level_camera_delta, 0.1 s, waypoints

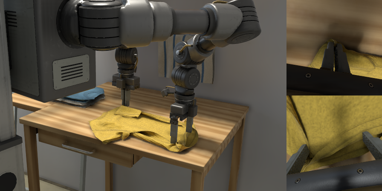R 147 504 1138, -1 100 0, 53 0 85, 110. L -61 492 1416, 0 100 0, 83 0 -56, 5. Base. Camera 524, 1 31 95, 100 -3 0

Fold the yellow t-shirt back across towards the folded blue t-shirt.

R516500490500501500500 L499500501499500500502 B500500500
